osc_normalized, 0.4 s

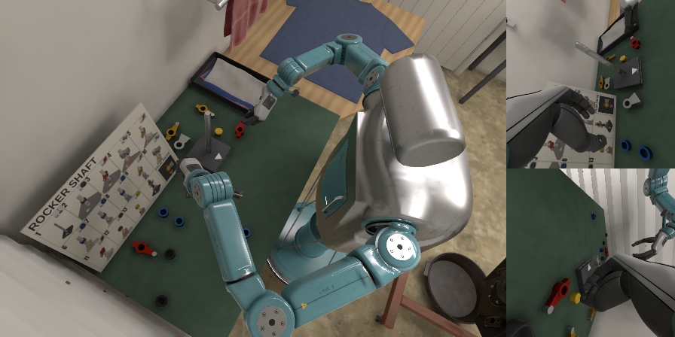R 443 -217 92, 58 -6 -81, 10 99 0, 5, tips 15 37 124, 21 57 125, 5 57 125. L 567 121 203, 28 15 -95, -47 88 -1, 45, tips 15 -18 124, 21 -78 125, 4 -79 125. Base. Camera 420 429 1012, -3 -44 -90, -98 -16 11

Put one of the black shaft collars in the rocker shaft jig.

[0.000, 0.000, 0.000, 0.000, 0.000, 0.000, 0.90, 0.000, 0.000, 0.000, 0.000, 0.000, 0.000, 0.000, 0.000, 0.000, 0.055, 0.370, -0.300, -0.080, 0.125, 0.079, 0.00, 0.000, 0.021, 0.000, 0.000, -0.007, 0.000, 0.000, 0.000, 0.000, 0.000, 0.000, 0.000]
